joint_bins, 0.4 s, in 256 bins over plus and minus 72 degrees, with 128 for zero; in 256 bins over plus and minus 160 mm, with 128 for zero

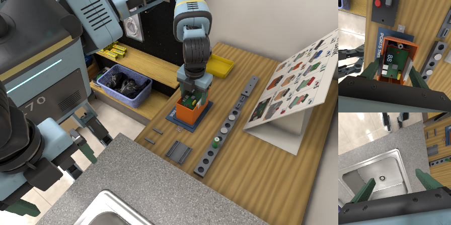R joints 137 26 -86 93 -67 103 -109, 461 -101 328, 0 0 -100, 0 100 0, 110. L joints -35 110 48 120 94 -75 -37, 408 365 93, 0 0 -100, 99 12 0, 74. Torso joints 440. Base. Camera 701 -58 692, -42 42 -80, 76 65 -6

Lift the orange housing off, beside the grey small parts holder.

128 128 128 128 128 128 128 255 135 127 130 129 134 121 127 148 128 128 128 128
